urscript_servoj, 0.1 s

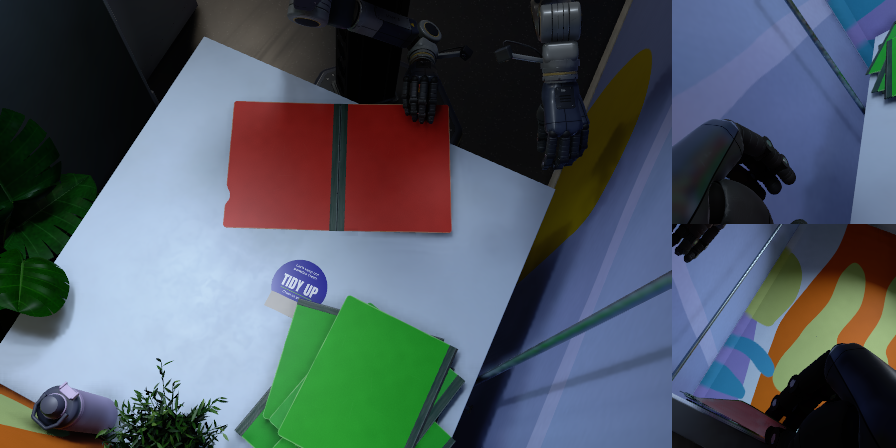R joints 22 -21 -83 58 -125 -106 124, 270 -13 768, 88 -34 -33, 28 -20 94, 0, tips 15 39 124, 23 51 125, 4 52 125, -12 52 122, -28 49 109. L joints 36 28 -54 123 11 -79 18, 500 109 955, 36 -9 -93, -90 22 -37, 30, tips 15 -24 124, 21 -70 126, 4 -69 125, -13 -70 121, -27 -72 109. Torso joints 530. Camera 889 -438 2089, -32 11 -94, 32 95 0
servoj([0.3873, -0.3683, -1.4550, 1.0207, -2.1898, -1.8559, 2.1581]) # right
rq_move(255) # right
set_thumb([0.015, 0.039, 0.124]) # right
set_index([0.023, 0.051, 0.125]) # right
set_middle([0.004, 0.052, 0.125]) # right
set_ring([-0.012, 0.052, 0.122]) # right
set_little([-0.028, 0.049, 0.109]) # right
servoj([0.6357, 0.4932, -0.9474, 2.1402, 0.1971, -1.3852, 0.3148]) # left
rq_move(175) # left
set_thumb([0.015, -0.024, 0.124]) # left
set_index([0.021, -0.070, 0.126]) # left
set_middle([0.004, -0.069, 0.125]) # left
set_ring([-0.013, -0.070, 0.121]) # left
set_little([-0.027, -0.072, 0.109]) # left
set_torso([0.530])

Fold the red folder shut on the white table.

servoj([0.1867, -0.3682, -1.2210, 1.1823, -2.1891, -1.8166, 2.2363]) # right
set_thumb([0.018, 0.063, 0.114]) # right
set_index([0.020, 0.037, 0.120]) # right
set_middle([0.004, 0.046, 0.122]) # right
set_ring([-0.012, 0.048, 0.120]) # right
set_little([-0.028, 0.048, 0.109]) # right
servoj([0.6360, 0.4919, -0.9484, 2.1394, 0.1959, -1.3841, 0.3147]) # left
rq_move(174) # left
set_middle([0.004, -0.070, 0.125]) # left
set_ring([-0.013, -0.069, 0.121]) # left
